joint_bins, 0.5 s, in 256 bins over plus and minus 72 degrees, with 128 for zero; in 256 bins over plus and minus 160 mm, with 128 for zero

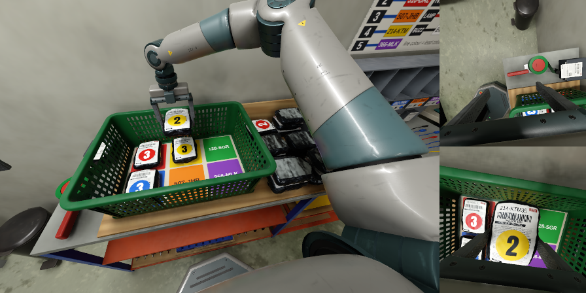R joints 116 9 -121 78 -58 73 64, 663 -13 211, -1 0 -100, -11 -99 1, 114. L joints 135 74 -114 119 -70 101 -52, 443 438 294, 0 0 -100, 99 -12 0, 128. Torso joints 628. Base. Head -18 46. Camera 132 -22 595, 66 -22 -72, -31 -95 0

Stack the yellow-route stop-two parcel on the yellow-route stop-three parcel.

121 127 125 129 123 122 131 208 128 128 128 128 128 128 128 255 128 128 128 128 128 128
